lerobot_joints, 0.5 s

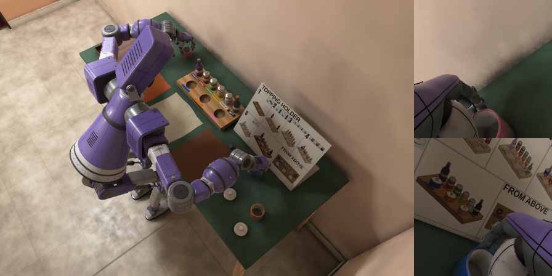R joints 113 108 -85 114 72 -49 32, 414 -514 49, 0 -1 -100, 95 -30 0, 50, tips 15 14 124, 24 79 125, 6 80 125, -10 40 60. L joints 117 65 -83 98 64 -60 39, 611 319 48, 0 0 -100, -100 0 0, 51, tips 15 -13 124, 24 -79 125, 6 -79 125, -10 -40 62. Torso joints 278. Base. Camera -140 -892 1367, 31 42 -85, 80 -60 -1
{"right_j1.pos": 112.8, "right_j2.pos": 108.4, "right_j3.pos": -84.9, "right_j4.pos": 114.5, "right_j5.pos": 71.7, "right_j6.pos": -48.7, "right_j7.pos": 31.9, "right_grip.pos": 52, "right_thumb_x.pos": 15.0, "right_thumb_y.pos": 14.5, "right_thumb_z.pos": 124.3, "right_index_x.pos": 23.7, "right_index_y.pos": 79.0, "right_index_z.pos": 125.2, "right_middle_x.pos": 6.5, "right_middle_y.pos": 80.1, "right_middle_z.pos": 125.1, "right_ring_x.pos": -9.9, "right_ring_y.pos": 40.4, "right_ring_z.pos": 60.3, "left_j1.pos": 117.2, "left_j2.pos": 65.1, "left_j3.pos": -83.0, "left_j4.pos": 97.9, "left_j5.pos": 64.1, "left_j6.pos": -59.6, "left_j7.pos": 38.8, "left_grip.pos": 53, "left_thumb_x.pos": 15.5, "left_thumb_y.pos": -13.1, "left_thumb_z.pos": 124.5, "left_index_x.pos": 23.7, "left_index_y.pos": -78.9, "left_index_z.pos": 125.2, "left_middle_x.pos": 5.8, "left_middle_y.pos": -78.8, "left_middle_z.pos": 125.1, "left_ring_x.pos": -9.8, "left_ring_y.pos": -40.4, "left_ring_z.pos": 62.4, "t1.pos": 277.7, "forward.pos": 0.0, "left.pos": 0.0, "turn_left.pos": 0.0}

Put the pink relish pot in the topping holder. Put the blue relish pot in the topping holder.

{"right_j1.pos": 112.8, "right_j2.pos": 108.5, "right_j3.pos": -84.9, "right_j4.pos": 114.5, "right_j5.pos": 71.7, "right_j6.pos": -48.7, "right_j7.pos": 31.9, "right_grip.pos": 37, "right_thumb_x.pos": 16.4, "right_thumb_y.pos": 36.4, "right_thumb_z.pos": 120.3, "right_index_x.pos": 22.7, "right_index_y.pos": 68.0, "right_index_z.pos": 124.2, "right_middle_x.pos": 5.5, "right_middle_y.pos": 69.1, "right_middle_z.pos": 123.1, "right_ring_x.pos": -9.9, "right_ring_y.pos": 41.7, "right_ring_z.pos": 56.2, "left_j1.pos": 118.3, "left_j2.pos": 65.4, "left_j3.pos": -82.2, "left_j4.pos": 98.2, "left_j5.pos": 65.1, "left_j6.pos": -61.1, "left_j7.pos": 38.1, "left_grip.pos": 37, "left_thumb_x.pos": 16.2, "left_thumb_y.pos": -35.5, "left_thumb_z.pos": 120.5, "left_index_x.pos": 22.7, "left_index_y.pos": -67.1, "left_index_z.pos": 123.2, "left_middle_x.pos": 6.3, "left_middle_y.pos": -66.0, "left_middle_z.pos": 122.1, "left_ring_x.pos": -9.8, "left_ring_y.pos": -41.4, "left_ring_z.pos": 56.5, "t1.pos": 277.7, "forward.pos": -0.2, "left.pos": -0.1, "turn_left.pos": 0.0}
